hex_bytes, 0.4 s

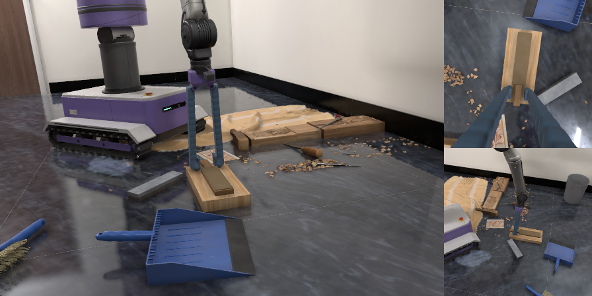R -76 411 1204, -2 100 7, -97 0 -25, 48. Camera 472, -2 29 96, 100 6 0

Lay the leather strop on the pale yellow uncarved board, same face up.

7C17BD6A8800800800BF5
